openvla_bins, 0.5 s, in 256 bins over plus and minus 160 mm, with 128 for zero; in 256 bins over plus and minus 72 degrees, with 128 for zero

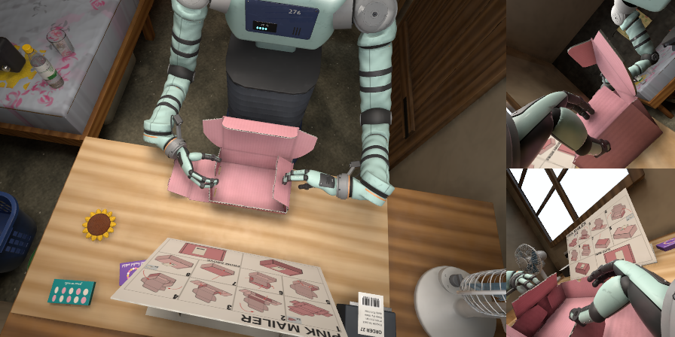R -102 5 825, 96 18 20, -6 87 -49, 52, tips 14 7 105, 17 73 106, 3 72 105. L 111 39 812, -64 21 74, 75 36 55, 48, tips 13 -8 104, 18 -69 105, 3 -69 105. Base. Camera 1600, 5 -39 -92

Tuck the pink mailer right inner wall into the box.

128 128 128 128 128 128 138 137 139 130 128 125 128 129 125 128 121 129 132 128 131 127 151 128 128 128 128 128 129 128 128 128 128 128 128
